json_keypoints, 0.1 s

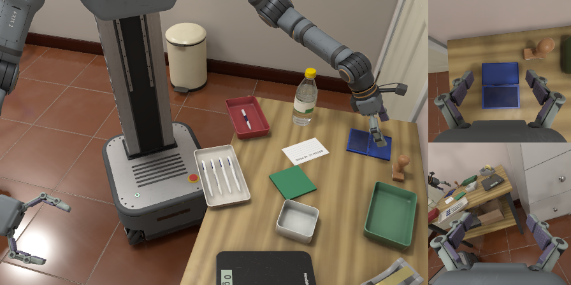R 570 -316 717, 56 78 -28, 68 -62 -40, 106. L 533 585 681, 38 42 -83, 74 -67 0, 103. Camera 1108 -155 1435, -67 25 -70, 36 93 -1
{"right": {"points": [503.0, -410.2, 750.3, 527.1, -277.2, 741.5, 612.2, -355.5, 691.7]}, "left": {"points": [487.6, 534.7, 780.0, 577.9, 543.5, 680.4, 487.3, 626.1, 681.0]}}

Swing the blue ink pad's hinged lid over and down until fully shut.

{"right": {"points": [503.3, -410.3, 750.1, 527.3, -277.2, 741.3, 612.5, -355.5, 691.5]}, "left": {"points": [506.7, 555.8, 764.2, 591.5, 556.7, 659.1, 499.9, 640.0, 658.8]}}
